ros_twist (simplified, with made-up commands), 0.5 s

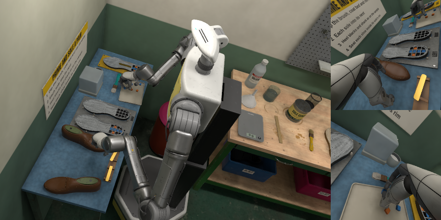R 401 -341 33, -2 0 -100, 95 -30 -2, 0, tips 18 38 122, 19 62 124, 7 47 74, -11 44 66. L 393 172 103, -1 0 -100, -77 64 1, 45, tips 12 -9 132, 16 -93 134, 7 -47 80, -11 -43 71. Base. Camera 231 931 1439, -7 -64 -76, -95 -18 24

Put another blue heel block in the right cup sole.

right_twist: {linear: {x: -0.065, y: 0.195, z: 0.024}, angular: {x: 0.02, y: 0.18, z: 0.18}}
right_gripper: {position: 0.000}
right_thumb: {thumb_x: 0.000, thumb_y: 0.000, thumb_z: 0.000}
right_index: {index_x: 0.000, index_y: 0.000, index_z: 0.000}
right_middle: {middle_x: 0.000, middle_y: 0.002, middle_z: -0.002}
right_ring: {ring_x: 0.000, ring_y: 0.002, ring_z: -0.003}
left_twist: {linear: {x: 0.000, y: 0.001, z: 0.000}, angular: {x: 0.00, y: 0.00, z: 0.00}}
left_gripper: {position: 0.045}
left_thumb: {thumb_x: 0.000, thumb_y: 0.000, thumb_z: 0.000}
left_index: {index_x: 0.000, index_y: 0.000, index_z: 0.000}
left_middle: {middle_x: 0.000, middle_y: 0.000, middle_z: 0.000}
left_ring: {ring_x: 0.000, ring_y: 0.000, ring_z: 0.000}
cmd_vel: {linear: {x: 0.000, y: 0.000}, angular: {z: 0.000}}
